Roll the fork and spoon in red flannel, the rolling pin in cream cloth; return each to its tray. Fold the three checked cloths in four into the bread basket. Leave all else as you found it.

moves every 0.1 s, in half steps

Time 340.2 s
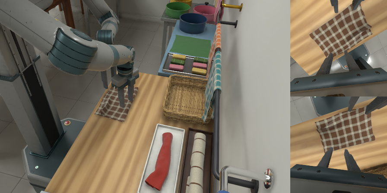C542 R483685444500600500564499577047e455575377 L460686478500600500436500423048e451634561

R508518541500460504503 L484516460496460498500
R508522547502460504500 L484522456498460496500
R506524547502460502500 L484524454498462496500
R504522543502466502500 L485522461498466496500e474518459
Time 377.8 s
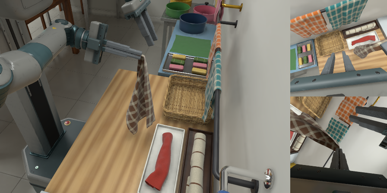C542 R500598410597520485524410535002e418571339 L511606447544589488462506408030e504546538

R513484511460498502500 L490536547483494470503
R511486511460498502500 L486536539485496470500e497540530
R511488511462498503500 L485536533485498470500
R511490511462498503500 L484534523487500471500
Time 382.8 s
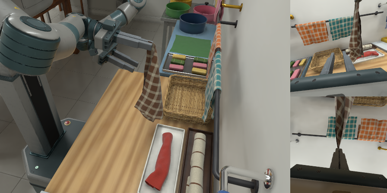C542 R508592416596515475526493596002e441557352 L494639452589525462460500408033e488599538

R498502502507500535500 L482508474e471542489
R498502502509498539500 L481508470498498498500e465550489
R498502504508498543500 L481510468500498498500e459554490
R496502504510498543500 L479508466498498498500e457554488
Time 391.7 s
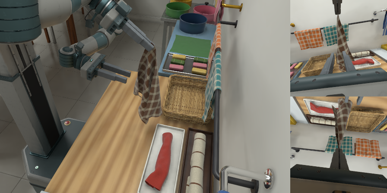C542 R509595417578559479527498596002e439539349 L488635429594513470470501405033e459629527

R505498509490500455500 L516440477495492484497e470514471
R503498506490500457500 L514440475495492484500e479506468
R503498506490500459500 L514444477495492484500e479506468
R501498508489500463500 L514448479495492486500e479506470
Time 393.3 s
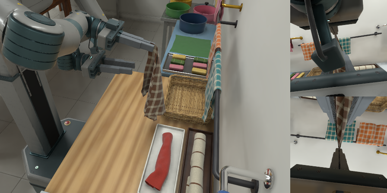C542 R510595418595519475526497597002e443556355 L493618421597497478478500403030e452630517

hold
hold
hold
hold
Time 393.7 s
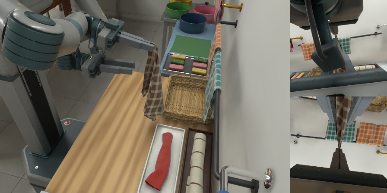C542 R510595418595519475526497597002e443556355 L493618421597497478478500403030e452630517

hold
hold
hold
hold
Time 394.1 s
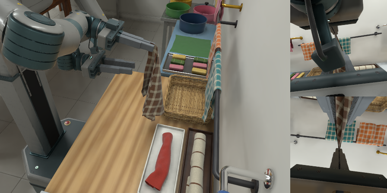C542 R510595418595519475526497597002e443556355 L493618421597497478478500403030e452630517

hold
hold
hold
hold
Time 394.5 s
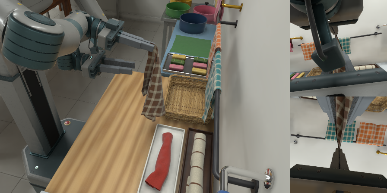C542 R510595418595519475526497597002e443556355 L493619421597497478478500403030e452630517

hold
hold
hold
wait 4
R503496508500504500500 L505500507500498502500
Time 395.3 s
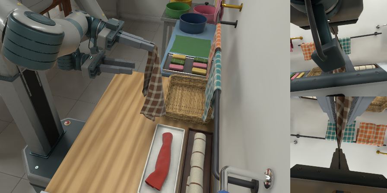C542 R510595418595519475526497597002e443556355 L493619421597497478478500403030e452630517

R511494511500508500500 L513506511500494502500
R518490518500512500500 L523512516500490504500
R524488518500514500500 L526516520500486504500
R528488523500516500500 L530516523499484506500
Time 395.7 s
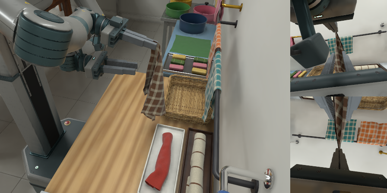C542 R512594420594519471530496595002e447557360 L495620423598498481481500402030e451631516

R530486523500518500500 L534518523499482506500
R532486527500520500500 L538522524499482506500e485504489
R534486529500520500500e548494571 L540522526499480506500
R533488533500518500500e563430586 L536522525499482506500e479508488
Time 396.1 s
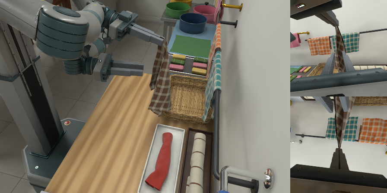C542 R519592424589519459542496591002e455558370 L503624427600502494494499400030e449631515

R532486527498518500500e566380596 L532520523499484506500e475510488
R528482521498518500500e557374598 L530520523499484506500e473510488
R530482521500522502500e544406592 L534520525499482506500e482504482
R532484523502522502500e534434589 L536522525499480508500
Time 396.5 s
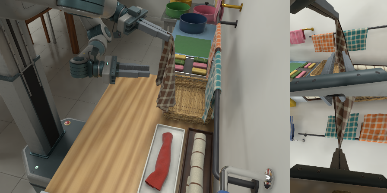C542 R525590428585518450551497586002e465539386 L509628431600506504504499400030e445633512

R534484525502522500500e528458585 L540524526499480508500
R534484527500522500500e523474574 L540524526499480508500
R532486527500520500500e518482566 L536522523499482506500
R530484525500518500500e515486560 L532518521499482506500
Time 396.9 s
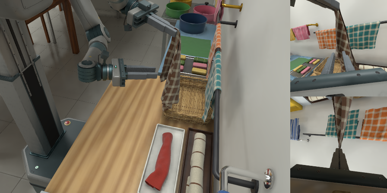C542 R531588432577519439563497578002e469533400 L516633435598510516516499401030e445632509

R526486522500516500500e513492555 L528518521499484506500
R522488520500514500500e510496545 L522514518499486506500
R517492516500510500500e507500533 L517512514502490504500
R511494511500508500500e506504527 L513508511
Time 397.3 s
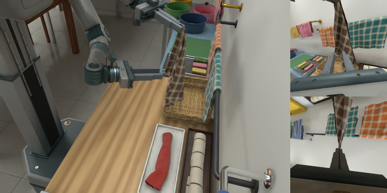C542 R536586435571519432569497572002e471532409 L520636438596513524525500403030e445630506

L507504507500496502500
hold
R498498502
hold
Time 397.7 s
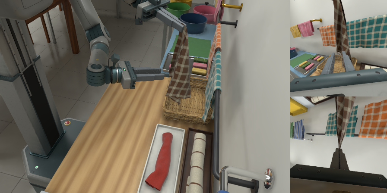C542 R537586436570519431571497571002e471532410 L522636438595514526526500404030e445630505

hold
hold
hold
hold
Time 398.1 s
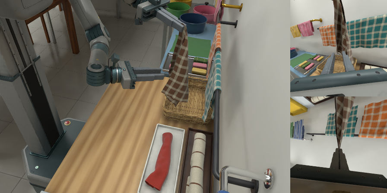C542 R537586436570519431571497571002e471532410 L522636438595514526526500404030e445630505

R498498500
hold
hold
hold
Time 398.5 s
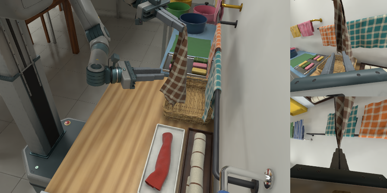C542 R537586436570519431571497571002e471532410 L522636438595514526526500404030e445630505

hold
hold
hold
hold
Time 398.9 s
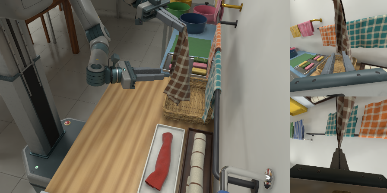C542 R537586436570519431571497571002e471532410 L522636438595514526526500404030e445630505

hold
hold
hold
hold
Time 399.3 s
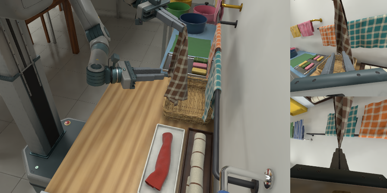C542 R537586436570519431571497571002e471532410 L522636438595514526526500404030e445630505

hold
hold
hold
hold
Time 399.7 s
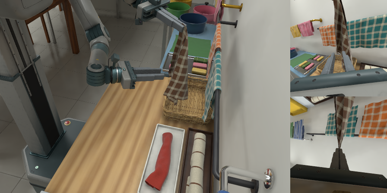C542 R537586436570519431571497571002e471532410 L522636438595514526526500404030e445630505

hold
hold
hold
hold
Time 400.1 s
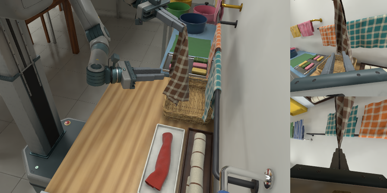C542 R537586436570519431571497571002e471532410 L522636438595514526526500404030e445630505

hold
hold
hold
hold
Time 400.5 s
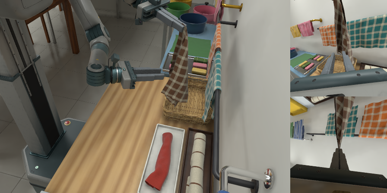C542 R537586436570519431571497571002e471532410 L522636438595514526526500404030e445630505

hold
hold
hold
hold
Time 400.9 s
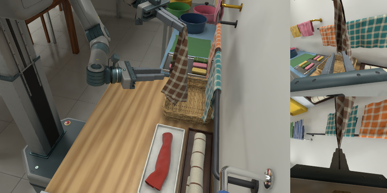C542 R537586436570519431571497571002e471532410 L522636438595514526526500404030e445630505

hold
hold
hold
hold
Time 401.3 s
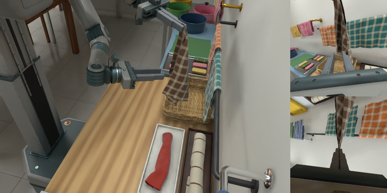C542 R537586436570519431571497571002e471532410 L522636438595514526526500404030e445630505

hold
hold
hold
hold
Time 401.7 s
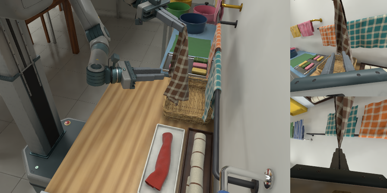C542 R537586436570519431571497571002e471532410 L522636438595514526526500404030e445630505

hold
hold
hold
hold
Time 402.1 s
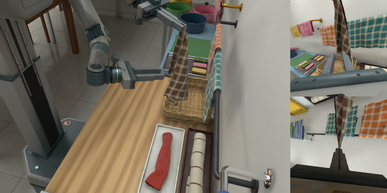C542 R537586436570519431571497571002e471532410 L522636438595514526526500404030e445630505

hold
hold
hold
hold
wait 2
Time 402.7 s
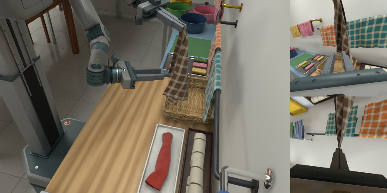C542 R537586436570519431571497571002e471532410 L522636438595514526526500404030e445630505

hold
hold
hold
hold
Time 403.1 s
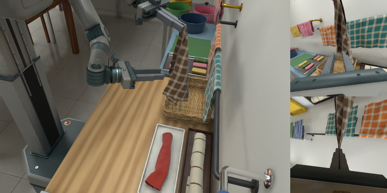C542 R537586436570519431571497571002e471532410 L522636438595514526526500404030e445630505

hold
hold
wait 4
L512500505
L525502510500498500500
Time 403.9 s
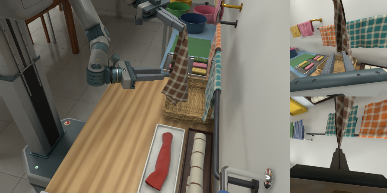C542 R537586436570519431571497571002e471532410 L522636438596514526526500404030e445630505

L541504516500496500500
L547504516500496500500
L545504516500496500500
L535502513500496500500
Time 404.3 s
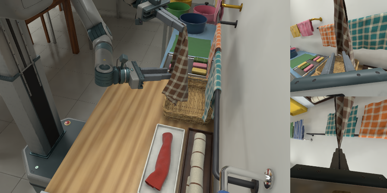C542 R537586436570519431571497571002e471532410 L530638441595514528529500404030e448628505

L521500508
L508498505
hold
hold
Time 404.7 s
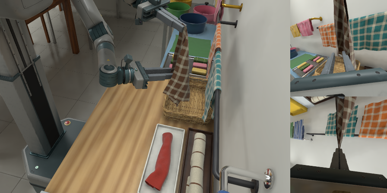C542 R537586436570519431571497571002e471532410 L533638442594514530530500405030e449627505

hold
hold
hold
hold
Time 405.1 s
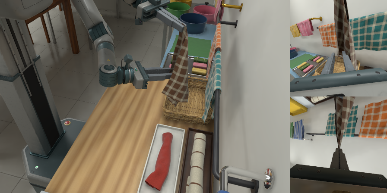C542 R537586436570519431571497571002e471532410 L533638442594514530530500405030e449627505

hold
hold
hold
hold
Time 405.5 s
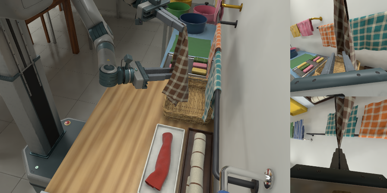C542 R537586436570519431571497571002e471532410 L533638442594514530530500405030e449627505

hold
hold
hold
hold
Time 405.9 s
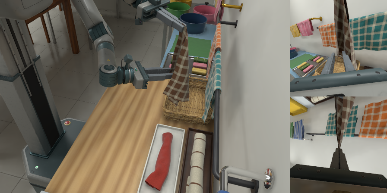C542 R537586436570519431571497571002e471532410 L533638442594514530530500405030e449627505

hold
hold
hold
hold
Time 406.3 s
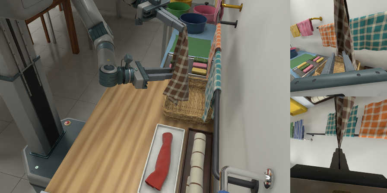C542 R537586436570519431571497571002e471532410 L533638442594514530530500405030e449627505

hold
hold
hold
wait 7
L498498502500500498470
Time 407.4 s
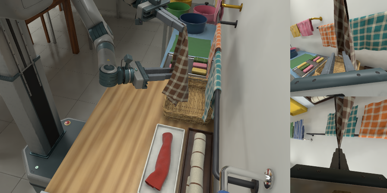C542 R537586436570519431571497571002e471532410 L533638442594514530530500405030e449627505

hold
hold
hold
hold
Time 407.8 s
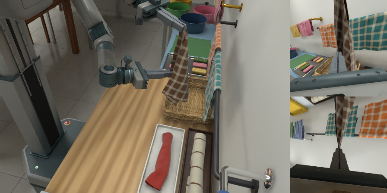C542 R537586436570519431571497571002e471532410 L533638442595513530530500405002e449627505

hold
hold
hold
hold
